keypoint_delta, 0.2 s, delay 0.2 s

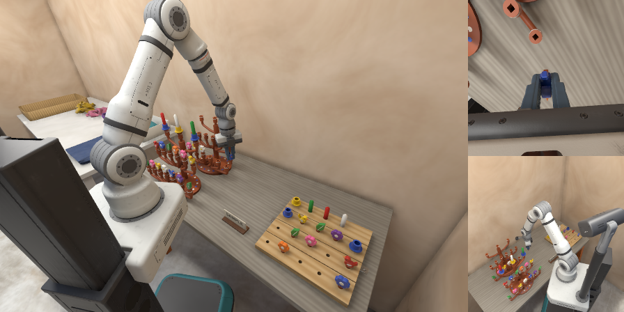R -55 516 825, 1 100 1, 95 -1 31, 14. Base. Camera 667, -4 53 85, 100 8 0

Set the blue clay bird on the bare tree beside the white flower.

R462492543515499499483499501 B500500500
